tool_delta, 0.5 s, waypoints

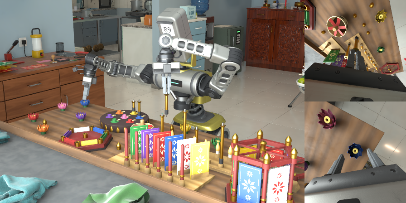R -374 614 2179, -21 98 0, 0 0 100, 70. L 58 446 1652, 2 99 -17, 100 0 8, 6. Base. Camera 680, 0 29 96, 100 1 0

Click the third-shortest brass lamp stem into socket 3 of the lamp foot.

R500500500500500500500 L646371512498499486494 B500500500
